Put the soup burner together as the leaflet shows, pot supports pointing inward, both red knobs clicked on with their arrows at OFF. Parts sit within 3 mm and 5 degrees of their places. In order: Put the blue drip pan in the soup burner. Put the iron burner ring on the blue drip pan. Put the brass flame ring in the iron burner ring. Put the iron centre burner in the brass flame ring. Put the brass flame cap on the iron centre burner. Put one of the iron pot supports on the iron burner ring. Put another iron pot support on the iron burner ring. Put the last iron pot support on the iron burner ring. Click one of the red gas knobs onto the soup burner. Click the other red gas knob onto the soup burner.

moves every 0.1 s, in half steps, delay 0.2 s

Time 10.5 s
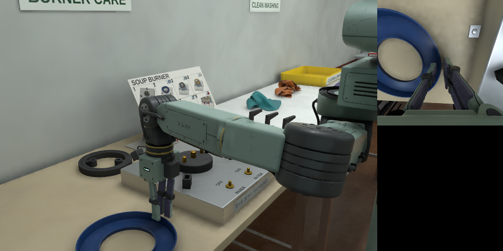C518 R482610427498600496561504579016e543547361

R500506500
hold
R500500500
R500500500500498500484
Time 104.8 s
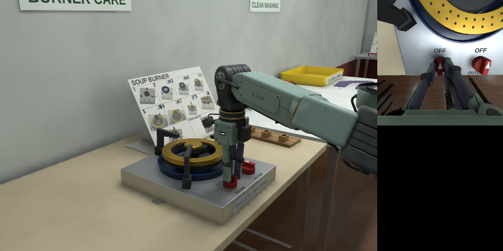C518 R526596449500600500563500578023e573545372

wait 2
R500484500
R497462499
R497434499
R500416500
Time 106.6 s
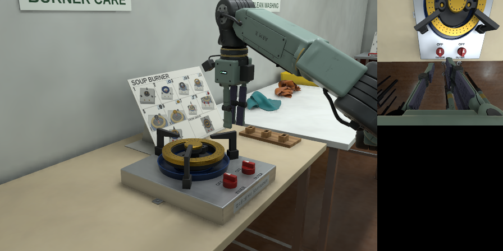C518 R526559449500600500563500578025e572531379

hold
hold
hold
hold
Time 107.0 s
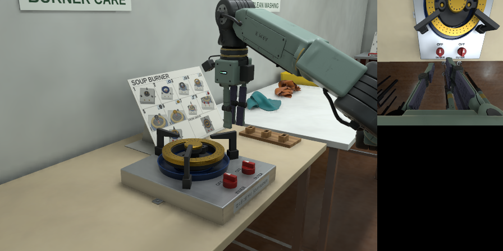C518 R526559449500600500563500578025e572531379

hold
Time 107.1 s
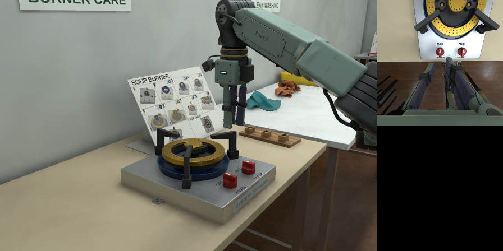C518 R526559449500600500563500578025e572531379

hold
hold
hold
hold
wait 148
done
